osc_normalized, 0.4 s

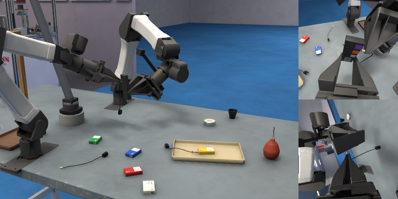R 227 -8 198, 53 72 -45, -21 -40 -89, 3. L 268 -17 166, -47 -67 -58, -80 59 -3, 33. Camera 794 -1046 479, -38 88 -29, 92 40 0

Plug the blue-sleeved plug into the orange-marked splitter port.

[0.007, -0.011, -0.005, -0.013, -0.002, -0.004, 1.00, -0.012, 0.005, -0.002, -0.007, -0.011, -0.021, 0.38]
